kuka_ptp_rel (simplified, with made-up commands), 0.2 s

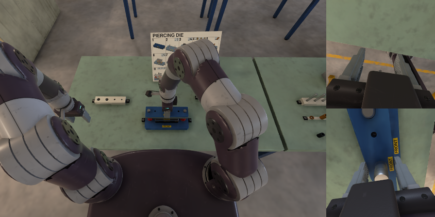R joints -25 35 35 88 0 22 116, 408 -25 986, -1 0 -100, -100 2 1, 56. L joints 35 11 48 96 0 26 -35, 331 380 1054, -1 0 -100, 0 -100 0, 63. Torso joints 875. Base. Head -1 61. Camera 9 1 1733, 48 -1 -88, -1 -100 0

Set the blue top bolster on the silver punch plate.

R: PTP_REL {A1 0.05, A2 0.58, A3 -0.04, A4 -0.47, A5 -0.07, A6 -0.01, A7 0.00}
R: GRIP(70.9)
L: PTP_REL {A1 -0.11, A2 0.17, A3 -0.06, A4 -0.18, A5 -0.06, A6 0.11, A7 0.17}
